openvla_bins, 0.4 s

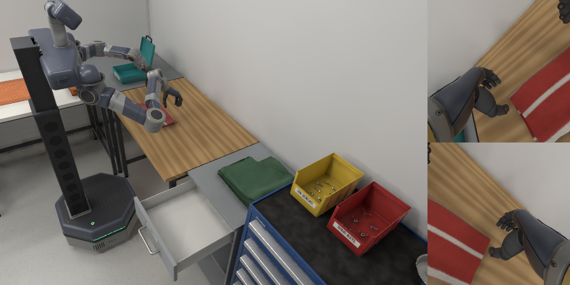R -253 -224 1710, -13 79 60, 78 -29 55, 56, tips 15 11 124, 21 83 126, 4 83 125, -13 83 122, -28 86 109. L -389 -362 1861, -14 78 60, -89 16 -42, 57, tips 15 -11 124, 21 -83 126, 4 -83 125, -13 -83 122, -27 -82 111. Base. Camera 1857, 8 -77 -63

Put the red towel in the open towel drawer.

124 133 144 134 113 119 151 128 128 128 128 128 128 128 128 128 128 128 128 128 128 128 136 146 129 124 138 132 153 128 128 128 128 128 128 128 128 128 128 128 128 128 128 128 128 128 128
